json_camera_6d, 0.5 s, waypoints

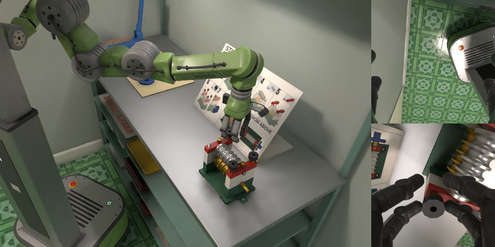R 157 33 988, -2 77 63, -56 52 -65, 20, tips 19 -17 146, 18 18 146, -18 21 147, -18 -21 147. L -595 -401 1496, -2 77 63, 63 50 -60, 126, tips 18 74 147, 18 -74 147, -18 -74 147, -18 74 147. Base. Camera 809, 2 -77 -63
{"right": {"position": [0.157, 0.033, 0.988], "rotation": [0.829, 0.367, -0.423, -0.559, 0.518, -0.647], "gripper": 0.020, "thumb": [0.019, -0.017, 0.146], "index": [0.018, 0.018, 0.146], "middle": [-0.018, 0.021, 0.147], "ring": [-0.018, -0.021, 0.147]}, "left": {"position": [-0.595, -0.401, 1.496], "rotation": [0.780, -0.386, 0.492, 0.625, 0.503, -0.597], "gripper": 0.126, "thumb": [0.018, 0.074, 0.147], "index": [0.018, -0.074, 0.147], "middle": [-0.018, -0.074, 0.147], "ring": [-0.018, 0.074, 0.147]}, "base": [0.000, 0.000, 0.000]}

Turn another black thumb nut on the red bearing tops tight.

{"right": {"position": [0.145, 0.038, 0.983], "rotation": [0.164, 0.627, -0.762, -0.986, 0.094, -0.135], "gripper": 0.000, "thumb": [0.019, 0.000, 0.138], "index": [0.018, -0.007, 0.135], "middle": [-0.018, -0.007, 0.134], "ring": [-0.018, 0.009, 0.133]}, "left": {"position": [-0.595, -0.401, 1.496], "rotation": [0.780, -0.386, 0.492, 0.625, 0.503, -0.597], "gripper": 0.126, "thumb": [0.018, 0.074, 0.147], "index": [0.018, -0.074, 0.147], "middle": [-0.018, -0.074, 0.147], "ring": [-0.018, 0.074, 0.147]}, "base": [0.000, 0.000, 0.000]}
